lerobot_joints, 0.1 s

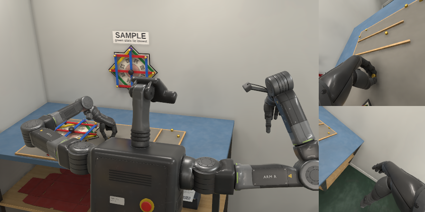R joints 104 81 -30 112 -86 115 -150, 365 -412 277, 0 0 -100, 100 0 0, 96, tips 15 -12 123, 21 106 124, 4 106 125, -13 107 122, -28 104 102. L joints 101 69 -83 88 114 -67 -46, 544 345 25, 0 0 -100, -50 87 0, 7, tips 15 -35 125, 24 -56 125, 6 -57 125, -10 -40 63, -22 -39 57. Torso joints 140. Base. Camera -858 -352 853, 88 26 -39, 28 -96 -3
{"right_j1.pos": 104.1, "right_j2.pos": 80.9, "right_j3.pos": -29.7, "right_j4.pos": 112.4, "right_j5.pos": -85.6, "right_j6.pos": 114.6, "right_j7.pos": -150.4, "right_grip.pos": 100, "right_thumb_x.pos": 15.0, "right_thumb_y.pos": -12.0, "right_thumb_z.pos": 123.1, "right_index_x.pos": 21.1, "right_index_y.pos": 105.6, "right_index_z.pos": 124.2, "right_middle_x.pos": 4.0, "right_middle_y.pos": 106.2, "right_middle_z.pos": 125.3, "right_ring_x.pos": -12.5, "right_ring_y.pos": 106.7, "right_ring_z.pos": 121.6, "right_little_x.pos": -28.1, "right_little_y.pos": 104.4, "right_little_z.pos": 102.2, "left_j1.pos": 100.8, "left_j2.pos": 69.0, "left_j3.pos": -83.5, "left_j4.pos": 88.2, "left_j5.pos": 114.3, "left_j6.pos": -66.7, "left_j7.pos": -45.7, "left_grip.pos": 7, "left_thumb_x.pos": 15.0, "left_thumb_y.pos": -34.9, "left_thumb_z.pos": 124.6, "left_index_x.pos": 24.0, "left_index_y.pos": -56.2, "left_index_z.pos": 125.3, "left_middle_x.pos": 6.2, "left_middle_y.pos": -56.9, "left_middle_z.pos": 125.1, "left_ring_x.pos": -9.7, "left_ring_y.pos": -40.0, "left_ring_z.pos": 63.3, "left_little_x.pos": -21.6, "left_little_y.pos": -39.4, "left_little_z.pos": 57.0, "t1.pos": 139.6, "forward.pos": 0.0, "left.pos": 0.0, "turn_left.pos": 0.0}

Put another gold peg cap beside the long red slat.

{"right_j1.pos": 104.1, "right_j2.pos": 80.8, "right_j3.pos": -29.7, "right_j4.pos": 112.3, "right_j5.pos": -85.6, "right_j6.pos": 114.6, "right_j7.pos": -150.4, "right_grip.pos": 100, "right_thumb_x.pos": 14.9, "right_thumb_y.pos": -11.9, "right_thumb_z.pos": 123.1, "right_index_x.pos": 21.1, "right_index_y.pos": 105.6, "right_index_z.pos": 124.3, "right_middle_x.pos": 3.9, "right_middle_y.pos": 106.2, "right_middle_z.pos": 125.3, "right_ring_x.pos": -12.6, "right_ring_y.pos": 106.7, "right_ring_z.pos": 121.6, "right_little_x.pos": -28.2, "right_little_y.pos": 104.3, "right_little_z.pos": 102.2, "left_j1.pos": 100.9, "left_j2.pos": 69.1, "left_j3.pos": -83.4, "left_j4.pos": 88.3, "left_j5.pos": 114.4, "left_j6.pos": -66.8, "left_j7.pos": -45.6, "left_grip.pos": 0, "left_thumb_x.pos": 15.9, "left_thumb_y.pos": -44.1, "left_thumb_z.pos": 123.0, "left_index_x.pos": 23.0, "left_index_y.pos": -51.4, "left_index_z.pos": 124.5, "left_middle_x.pos": 6.1, "left_middle_y.pos": -52.6, "left_middle_z.pos": 124.4, "left_ring_x.pos": -9.7, "left_ring_y.pos": -40.0, "left_ring_z.pos": 61.3, "left_little_x.pos": -20.5, "left_little_y.pos": -39.9, "left_little_z.pos": 55.6, "t1.pos": 139.6, "forward.pos": 0.0, "left.pos": 0.0, "turn_left.pos": 0.0}
